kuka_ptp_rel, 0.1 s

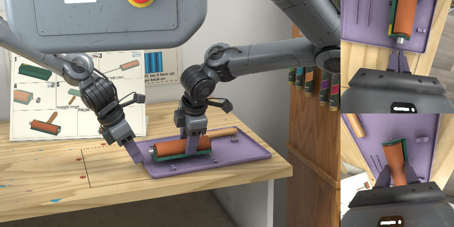R joints 28 45 -67 111 -45 -55 10, 394 -145 891, 37 12 -92, -89 -25 -39, 40. L joints 66 25 -116 102 -29 -25 -104, 359 -8 874, 12 -42 -90, -96 -28 0, 6. Torso joints 649. Base. Camera -947 -81 1444, 94 -1 -33, -3 -100 -4

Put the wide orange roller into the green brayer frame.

R: PTP_REL {A1 0.13, A2 -0.35, A3 -0.01, A4 -0.48, A5 0.06, A6 0.08, A7 -0.18}
R: GRIP(32.9)
L: GRIP(7.8)
